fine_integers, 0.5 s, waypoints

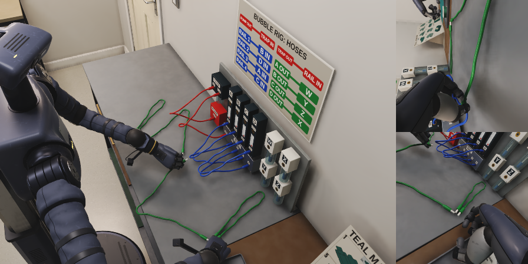R 427 -398 42, -9 13 -99, 82 57 0, 11, tips 17 28 106, 17 66 108, 6 44 74, -10 40 66, -22 39 59. L 501 15 38, 72 13 -68, -19 98 -1, 0, tips 16 -36 124, 16 -56 125, 7 -45 63, -10 -43 56, -22 -42 51. Base. Camera 170 -858 1157, 30 64 -71, 90 -43 0
42675,-39792,4203,-13951,-26562,-1055,1145,1712,2824,10601,1742,6569,10753,618,4370,7403,-1013,3980,6599,-2172,3913,5921,50137,1481,3843,-2207,23086,892,0,1565,-3639,12444,1612,-5574,12502,655,-4473,6275,-1030,-4307,5620,-2182,-4177,5112,0,0,0

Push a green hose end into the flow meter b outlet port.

42673,-39813,4191,-13951,-26562,-1052,1199,1704,2819,10592,1734,6530,10747,609,4353,7364,-1029,3985,6594,-2149,3923,5921,50244,2821,3879,-1701,23123,673,18,1914,-6330,11252,2196,-2852,11045,649,-4494,6308,-1043,-4336,5604,-2106,-4095,5191,-4,0,0
